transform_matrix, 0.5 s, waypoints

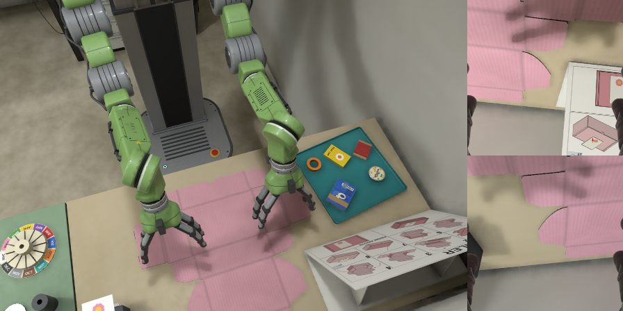R 735 -130 918, 42 4 -91, 4 100 6, 126, tips 18 -74 147, 18 74 147, -18 74 147, -18 -74 147. L 734 171 920, 42 -3 -91, -5 100 -6, 126, tips 18 74 147, 18 -74 147, -18 -74 147, -18 74 147. Base. Camera 1007 -65 1826, -46 15 -88, 31 95 1
right matrix: -0.906 0.043 0.422 0.735 0.066 0.997 0.040 -0.130 -0.419 0.064 -0.906 0.918; gripper: 0.126; thumb: 0.018 -0.074 0.147; index: 0.018 0.074 0.147; middle: -0.018 0.074 0.147; ring: -0.018 -0.074 0.147
left matrix: -0.906 -0.051 0.421 0.734 -0.072 0.997 -0.034 0.171 -0.418 -0.061 -0.907 0.920; gripper: 0.126; thumb: 0.018 0.074 0.147; index: 0.018 -0.074 0.147; middle: -0.018 -0.074 0.147; ring: -0.018 0.074 0.147
base: 0.000 0.000 0.000

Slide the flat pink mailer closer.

right matrix: -0.904 0.042 0.425 0.735 0.067 0.997 0.042 -0.130 -0.422 0.067 -0.904 0.852
left matrix: -0.905 -0.051 0.422 0.734 -0.072 0.997 -0.034 0.171 -0.419 -0.061 -0.906 0.853
